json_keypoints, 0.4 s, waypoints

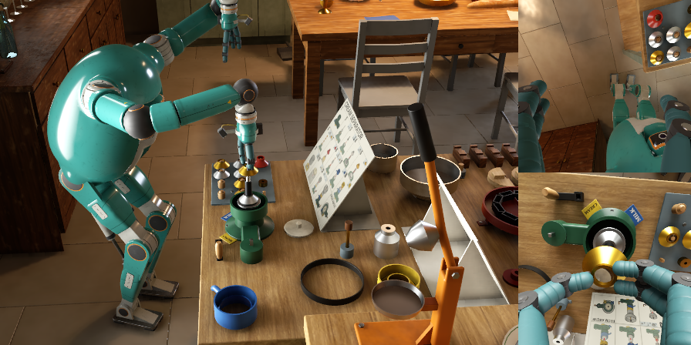R 581 -325 966, 2 -5 -100, -41 91 -5, 20, tips 0 -20 130, 12 16 131, -12 17 131. L 375 229 1114, 0 0 -100, 0 -100 0, 126, tips 0 75 145, 12 -74 147, -12 -74 147. Base. Camera 997 -1829 1871, -21 83 -51, 97 24 -2
{"right": {"points": [578.7, -319.7, 1086.3, 589.6, -343.5, 967.5, 573.1, -307.2, 965.4], "thumb": [0.0, -20.5, 129.6], "index": [11.5, 16.2, 130.8], "middle": [-11.5, 17.0, 131.0]}, "left": {"points": [374.7, 229.3, 1234.4, 375.0, 156.1, 1114.5, 374.9, 302.2, 1114.3], "thumb": [0.0, 75.1, 145.4], "index": [11.5, -74.1, 146.5], "middle": [-11.5, -74.1, 146.5]}, "base": [0.0, 0.0, 0.000]}

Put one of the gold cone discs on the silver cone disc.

{"right": {"points": [573.0, -316.2, 1051.0, 583.3, -333.9, 932.0, 572.9, -310.8, 930.4], "thumb": [0.0, -15.0, 126.9], "index": [11.5, 11.5, 128.7], "middle": [-11.5, 13.0, 129.0]}, "left": {"points": [374.8, 229.6, 1234.3, 375.1, 156.4, 1114.4, 375.0, 302.5, 1114.2]}, "base": [0.0, 0.1, 0.000]}
